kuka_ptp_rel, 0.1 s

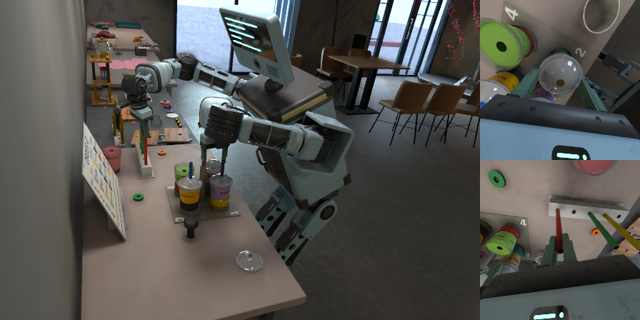R joints 137 35 -111 83 -68 93 25, 540 -242 195, -19 -6 -98, 33 -95 0, 12. L joints 132 3 -100 117 101 -75 32, 304 -50 142, -1 0 -100, -98 -18 1, 78. Torso joints 408. Base. Camera 715 1095 784, -37 -81 -46, -93 37 10

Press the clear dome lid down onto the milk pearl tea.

R: PTP_REL {A1 1.18, A2 -0.41, A3 0.58, A4 -0.55, A5 1.09, A6 1.66, A7 0.12}
R: GRIP(8.7)
L: PTP_REL {A1 1.73, A2 0.52, A3 1.68, A4 -0.61, A5 2.80, A6 -1.23, A7 -1.15}
L: GRIP(100.4)
SET_torso({t1 2.4})
